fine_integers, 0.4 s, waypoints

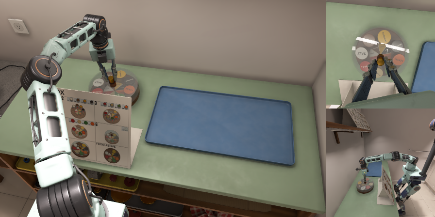R 675 161 124, 1 -1 -100, 33 -94 1, 25. Base. Camera -153 -319 1043, 59 18 -79, 22 -97 -6
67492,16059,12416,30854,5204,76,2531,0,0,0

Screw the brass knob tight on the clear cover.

67492,16059,12416,30137,8462,88,4051,1,-23,0
